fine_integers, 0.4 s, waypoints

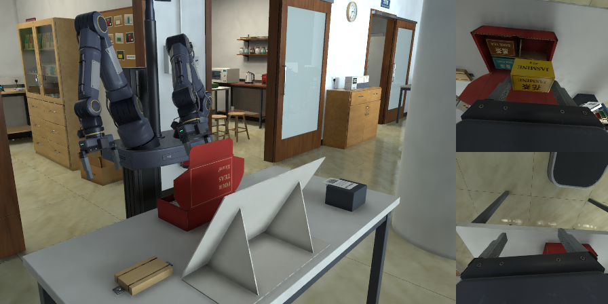R 237 -410 152, 25 5 -97, -18 98 0, 108. L 460 -149 195, 41 0 -91, -1 100 0, 83. Base. Camera 1352 -969 538, -66 71 -26, 73 68 1
23673,-41041,15168,-2557,28711,348,10818,45995,-14920,19467,-97,27238,46,8303,0,0,0

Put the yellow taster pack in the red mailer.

23669,-41041,15161,-2557,28711,353,10818,45985,-14793,13387,-78,27230,14,7717,-14,9,0
